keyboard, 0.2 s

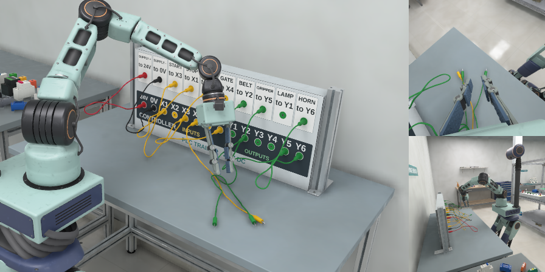R 90 640 1223, 18 88 -43, -92 0 -40, 27. Base. Camera 796, 2 41 91, 100 -6 0

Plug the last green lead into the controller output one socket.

> a4 f17 s9 e8
